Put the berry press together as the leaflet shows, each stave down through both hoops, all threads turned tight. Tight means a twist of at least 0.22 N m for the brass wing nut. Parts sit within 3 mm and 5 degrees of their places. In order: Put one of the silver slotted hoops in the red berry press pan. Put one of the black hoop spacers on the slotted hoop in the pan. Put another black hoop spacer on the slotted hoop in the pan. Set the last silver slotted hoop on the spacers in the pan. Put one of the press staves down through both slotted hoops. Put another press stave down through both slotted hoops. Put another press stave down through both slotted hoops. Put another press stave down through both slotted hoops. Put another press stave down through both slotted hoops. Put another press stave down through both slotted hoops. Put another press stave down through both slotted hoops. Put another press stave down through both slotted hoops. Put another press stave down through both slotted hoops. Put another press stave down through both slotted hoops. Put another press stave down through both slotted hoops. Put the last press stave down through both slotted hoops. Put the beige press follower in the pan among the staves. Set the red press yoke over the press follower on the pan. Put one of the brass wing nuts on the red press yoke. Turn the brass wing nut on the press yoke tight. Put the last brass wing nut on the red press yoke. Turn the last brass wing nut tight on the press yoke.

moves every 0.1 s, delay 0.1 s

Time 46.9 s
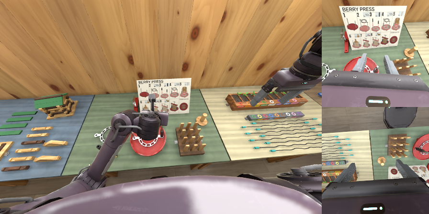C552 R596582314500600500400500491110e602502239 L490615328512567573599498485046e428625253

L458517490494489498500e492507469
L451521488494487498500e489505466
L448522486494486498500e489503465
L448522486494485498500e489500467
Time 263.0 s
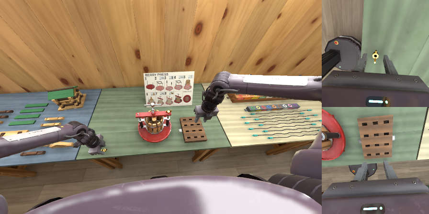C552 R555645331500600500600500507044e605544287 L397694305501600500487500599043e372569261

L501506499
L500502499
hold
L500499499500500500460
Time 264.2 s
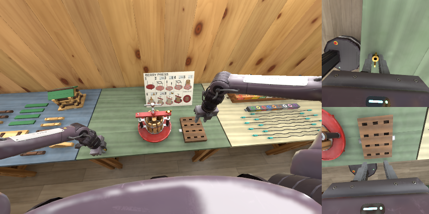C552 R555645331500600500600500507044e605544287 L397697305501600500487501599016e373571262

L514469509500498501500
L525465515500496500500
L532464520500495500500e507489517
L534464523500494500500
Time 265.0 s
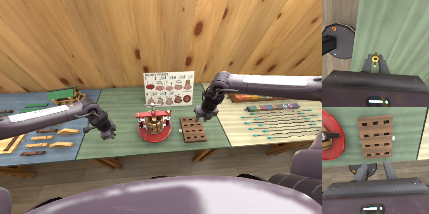C552 R554646331500600500600500507044e605544287 L420668320500600500474500597016e376562270

L534465522500494500500e522488528
L534465522500494500500
L534464522500495500500
L535464522500495500500e529478526
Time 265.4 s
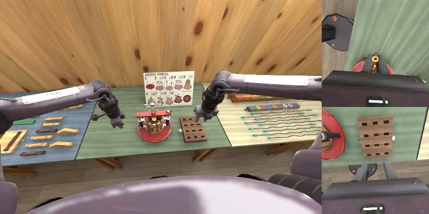C552 R554645331500600500600500507044e605543287 L437650332500600500464500593016e387556283

L534465522500494500500e535466526
L533465522500494500500e538463523
L531468520501495500500e535468517
L527474517501496500500e531478513
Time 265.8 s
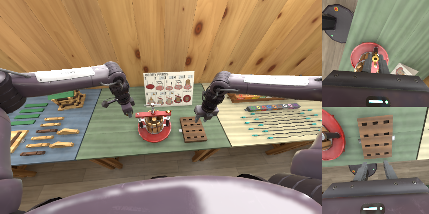C552 R554645331500600500600500507044e605544287 L450637340500600500457500590016e398545291

L519489512500496500500e525493511
L512503509
L506514504500499499500
L501518501
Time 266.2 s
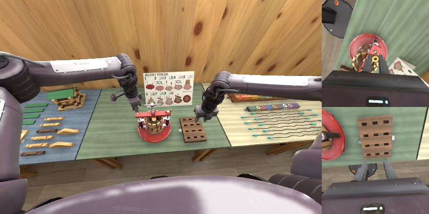C552 R554646331500600500600500507044e604543287 L458634346500600500453500588016e408539295

L499512498
L499503498
hold
hold
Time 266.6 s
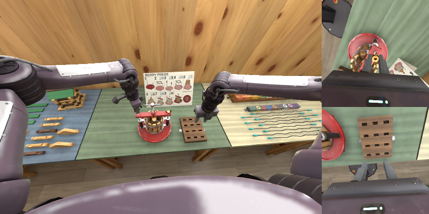C552 R554645331500600500600500507044e605543287 L458639346500600500453500588016e409542296

hold
hold
L498500499
hold
L498500498
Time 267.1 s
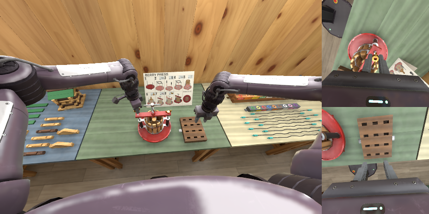C552 R554645331500600500600500507044e605543287 L458639346500600500453500588016e409542296

hold
hold
hold
L499505498
L499510497
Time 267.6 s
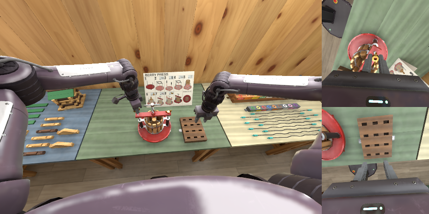C552 R554645331500600500600500507044e605543287 L458639346500600500453500588016e409543296

L499509497
L499506498
L499505499
L499505499
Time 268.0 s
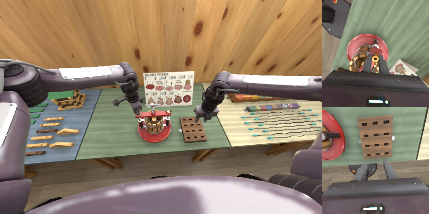C552 R554646331500600500600500507044e605543287 L458643346500600500453500588016e409545296

L499505499
L499505498500502501500
L499504498500515501500
L498501498500530500500e508492502
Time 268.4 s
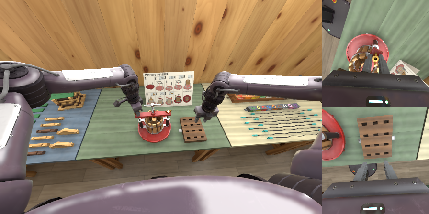C552 R554645331500600500600500507044e605543287 L458645346500600500454500589017e410546297

L499499498500536500500
L499499498500537500500
L499499498500537500500
L499499498500534500500
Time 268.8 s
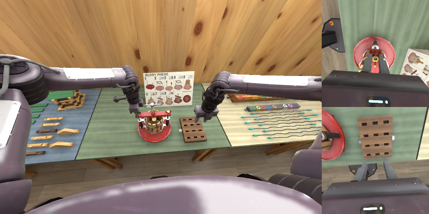C552 R554645331500600500600500507044e605543287 L458645346500600500509500600016e412541297

L499499498500521500500
hold
L499499498500501500500
hold
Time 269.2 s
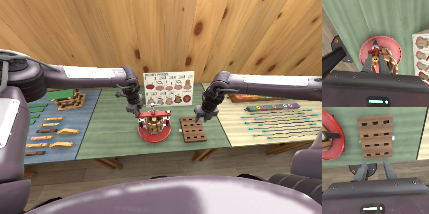C552 R554645331500600500600500507044e605543287 L458645346500600500534500594016e413540297

L499499498500500500526
hold
hold
hold
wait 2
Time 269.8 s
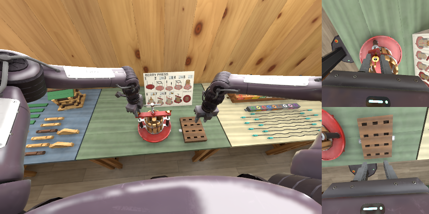C552 R554645331500600500600500507044e605543287 L458645345500600500534500594032e413540297

hold
L501496495500499500500
L504492491500496500500
L509491486500493499500
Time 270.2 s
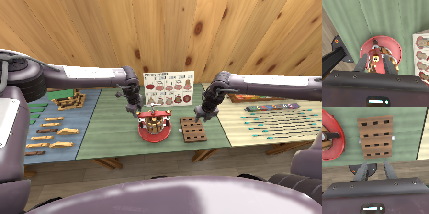C552 R554645331500600500600500507044e605543287 L459645345500600500534500594042e413540297

L513494481500490499500e501498500
L507497478500488500500
L498499477500488500500
L488500482500489500500
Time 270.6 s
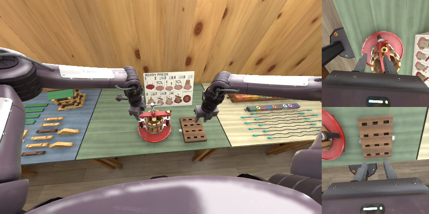C552 R554646331500600500600500507044e605543287 L463642338500600500520500598043e411538296

L480500490500489500500
L476500498500488500500
L477500504499488500500
L484500513500491501500
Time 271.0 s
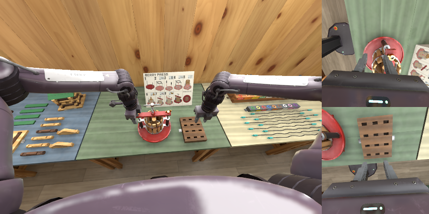C552 R554646331500600500600500507044e604543287 L456642334501600501503499600042e403539293

L494500520500494501500
L505500521500497500500
L513500518
L519500511501499500500
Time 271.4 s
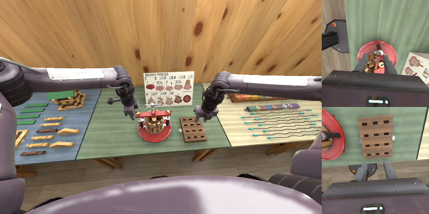C552 R554646331500600500600500507044e605544287 L453643342500600500493500600042e405541295

L522499503e520500508
L522499493
L519499485
L510499478
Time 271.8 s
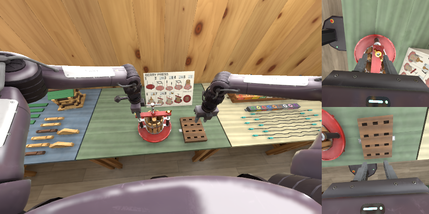C552 R554645331500600500600500507044e605543287 L462643343500600500492500600043e413541297

L500499476
L488500479499499500500
L479500486
L475500494500499500500
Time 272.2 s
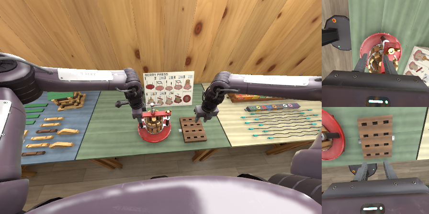C552 R554645331500600500600500507044e604543287 L463643335500600500491500600043e408541295

L476500499500499500500
L480500508
L487499517500499500500
L498499522500498500500e515501508
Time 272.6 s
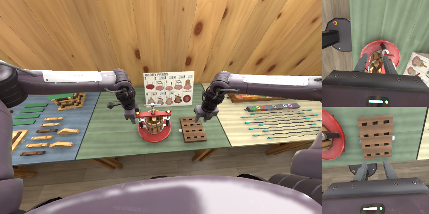C552 R554645331500600500600500507044e605543287 L454643336500600500490500600042e402541293

L507500521e522501511
L515500515501498500500
L520500506
L523499498501499500500
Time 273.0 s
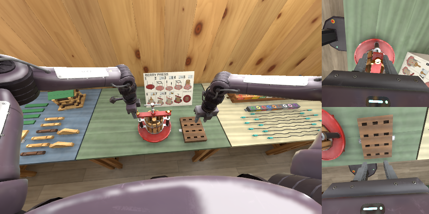C552 R554646331500600500600500507044e605543287 L456643344500600500488500599042e409541296

L523499491500499500500
L516499482500498500500
L506499476
L494499477500499500500
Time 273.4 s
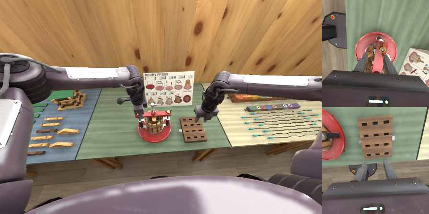C552 R554646331500600500600500507044e604543287 L465643341500600500485500599043e412542297

L483500481500498500500
L477500488500497500500
L477500495
L479500505499497500500e493498496
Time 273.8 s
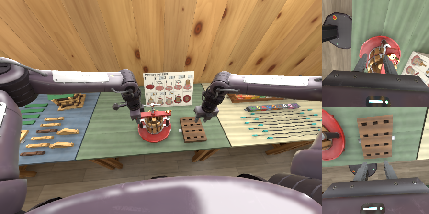C552 R554645331500600500600500507044e604543287 L460643334500600501483499599043e405542294

L484500514500497500500e501498500
L492499521500497500500
L501499522500497500500
L511500517500497500500
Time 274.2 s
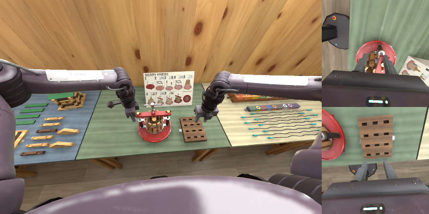C552 R554645331500600500600500507044e605543287 L454643339500600500479500598042e404541294

L519500510501497500500
L524499503501497500500
L525499497500497500500
L520499487500496500500
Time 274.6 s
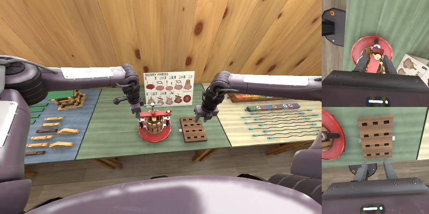C552 R555645331500600500600500507044e605543287 L462643344500600500474500596043e414543298

L511500478501496500500
L499500476500496499500
L489499478500496499500e485498494
L481499484500496500500
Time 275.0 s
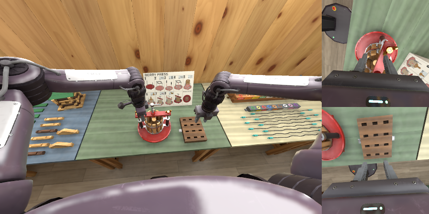C552 R554645331500600500600500507044e604543286 L465643337500600500469500595043e410544297

L479500491500496500500
L478501500499495500500
L481500510500495500500
L488500518500495500500
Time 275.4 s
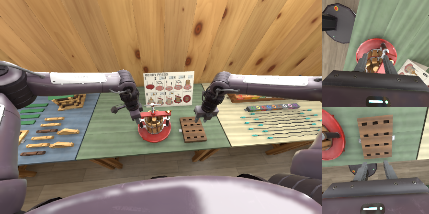C552 R554646331500600500600500507044e605544287 L458644334500600500463500593042e403544294

L496500522500495500500
L507499520500494500500
L515499514501494500500
L512499507501497500500
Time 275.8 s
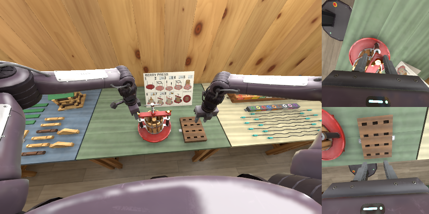C552 R554646331500600500600500507044e605544287 L456644343500600500455500589042e407545296

hold
L501499498
hold
hold
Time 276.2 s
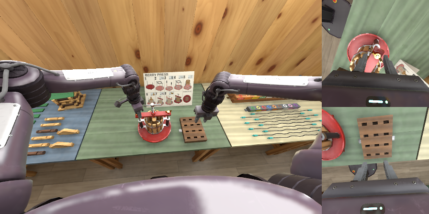C552 R554646331500600500600500507044e605544287 L459644345500600500453500588043e410545297

L496499500
L494499502500500500473
hold
L497500499
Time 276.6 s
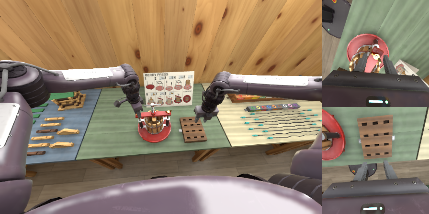C552 R554646331500600500600500507044e605544287 L459644345500600500453500588042e409545297

hold
hold
L499499499
L499499499500502500500
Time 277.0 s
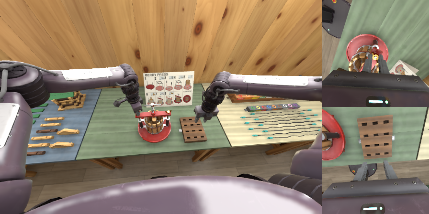C552 R554646331500600500600500507044e605544287 L458644346500600500453500588016e409546297

L499499499500512500500e507495502
L499499499500522500500
L499499499500526500500
L499499499500527500500
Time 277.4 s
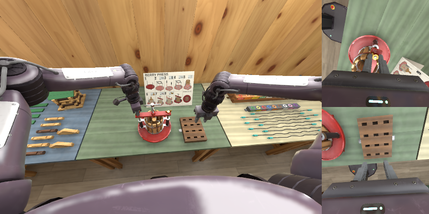C552 R554645331500600500600500507044e605543287 L458644346500600500469500595016e410543297

L499499499501527500500
L499499499500527500500
L499499499500527500500
L499499499500527500500e507492501
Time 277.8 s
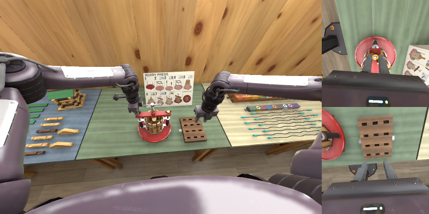C552 R554645331500600500600500507044e605543287 L458644346500600500509500600017e412541297

L499499498500527500500
L499499498500526500500
L499499498500517500500
hold
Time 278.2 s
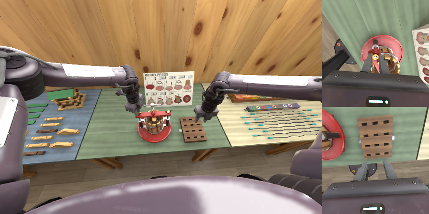C552 R554646331500600500600500507044e604544287 L458644346500600500547500588018e413538297

hold
hold
hold
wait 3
L499499497500513499500
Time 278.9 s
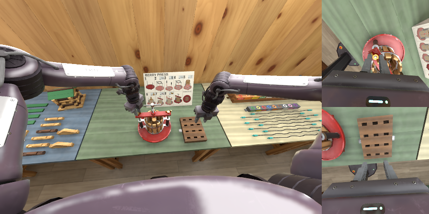C552 R554646331500600500600500507044e605543287 L458644346500600500551500586019e414538297

L499499497500522499500e500501500
L499499497500517500500
hold
hold
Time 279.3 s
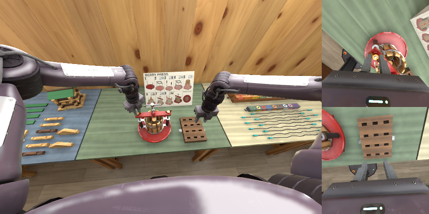C552 R554645331500600500600500507044e605543287 L458644345500600500566500575020e413537296

L499499497500503500500
hold
hold
L499499497500502500512
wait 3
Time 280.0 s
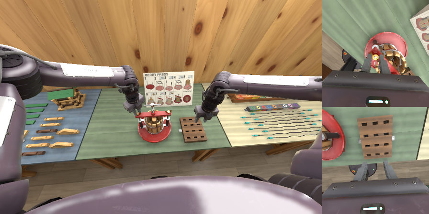C552 R554645331500600500600500507044e605543287 L458644345500600500567500575020e413537296

hold
L500499499
L499495499500501500513
L497487499
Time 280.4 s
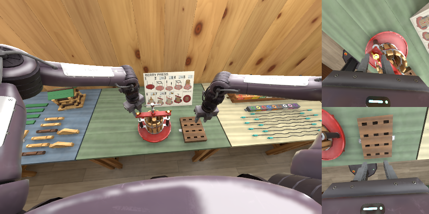C552 R554645331500600500600500507044e605543287 L458643345500600500568500573038e413537297

L492479498
L483476497
L474472496
L468468496
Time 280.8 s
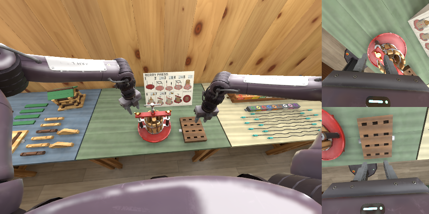C552 R554646331500600500600500507044e604543287 L453634345500600500568500573045e409532294

L467467496
L469468496
L474476497
L481487497
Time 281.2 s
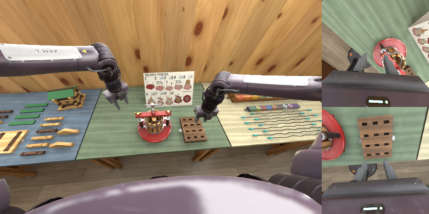C552 R555645331500600500600500507044e605543287 L440621344500600501568499573045e401525286

L488495498
hold
hold
hold
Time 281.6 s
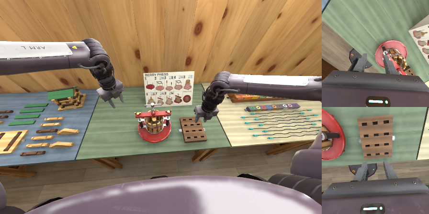C552 R554645331500600500600500507044e605543287 L436619344500600500568500573045e397524283

hold
L499499498
hold
hold
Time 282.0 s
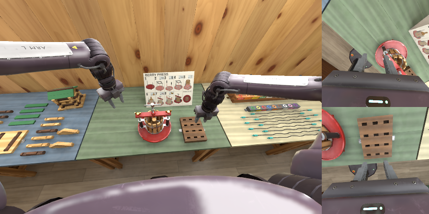C552 R554645331500600500600500507044e605543287 L436619344500600500568500573045e397524284

hold
hold
hold
hold
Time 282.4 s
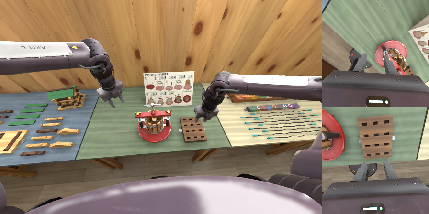C552 R554645331500600500600500507044e605543287 L436619344500600500568500573045e397524283

done
